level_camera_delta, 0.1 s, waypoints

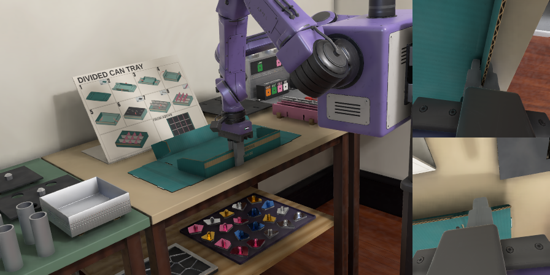R 49 471 1670, 1 100 -1, 75 0 66, 0. L 43 520 1299, 0 100 0, 66 0 -75, 6. Base. Camera 1335, -3 32 95, 100 9 0

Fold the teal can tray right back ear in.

R500526504501499501501 L499507500500500500497 B500500499
